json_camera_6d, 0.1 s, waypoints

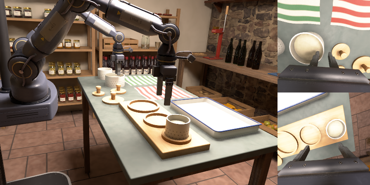R 89 16 795, -5 95 30, 16 31 -94, 98. L -135 -128 1409, -5 95 30, 37 30 -88, 30. Base. Camera 417, 5 -95 -31
{"right": {"position": [0.089, 0.016, 0.795], "rotation": [0.986, 0.000, 0.168, 0.160, 0.309, -0.937], "gripper": 0.098}, "left": {"position": [-0.135, -0.128, 1.409], "rotation": [0.927, -0.073, 0.368, 0.373, 0.300, -0.878], "gripper": 0.030}, "base": [0.000, 0.000, 0.000]}

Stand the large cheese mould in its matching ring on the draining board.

{"right": {"position": [0.089, 0.016, 0.796], "rotation": [0.984, -0.002, 0.177, 0.168, 0.311, -0.935], "gripper": 0.098}, "left": {"position": [-0.137, -0.096, 1.420], "rotation": [0.925, -0.072, 0.374, 0.378, 0.301, -0.876], "gripper": 0.030}, "base": [0.000, 0.000, 0.000]}
